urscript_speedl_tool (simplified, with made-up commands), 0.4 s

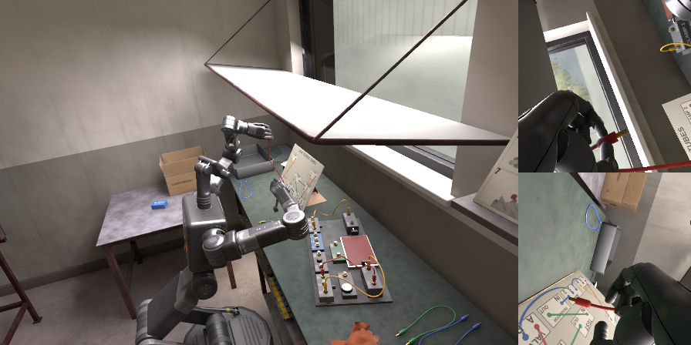R 27 857 1569, 56 47 68, -77 0 64, 14, tips 17 27 107, 17 67 108, 6 44 74, -10 40 66, -22 39 59. L -12 538 1552, 65 44 62, -69 0 72, 1, tips 19 -34 106, 18 -56 109, 6 -45 63, -10 -43 56, -22 -42 51. Base. Camera 1025, -6 42 90, 99 13 0

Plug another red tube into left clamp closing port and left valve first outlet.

right: speedl(in_tool([0.000, 0.000, 0.000, 0.00, 0.00, 0.00]), a=5)
right: rq_move(218)
right: set_thumb([0.000, 0.000, 0.000])
right: set_index([0.000, 0.000, 0.000])
right: set_middle([0.000, 0.000, 0.000])
right: set_ring([0.000, 0.000, 0.000])
right: set_little([0.000, 0.000, 0.000])
left: speedl(in_tool([0.022, -0.010, -0.021, 0.06, -0.02, 0.03]), a=5)
left: rq_move(255)
left: set_thumb([0.000, 0.000, 0.000])
left: set_index([0.000, 0.000, 0.000])
left: set_middle([0.000, 0.000, 0.000])
left: set_ring([0.000, 0.000, 0.000])
left: set_little([0.000, 0.000, 0.000])
set_base([0.000, 0.000, 0.000])
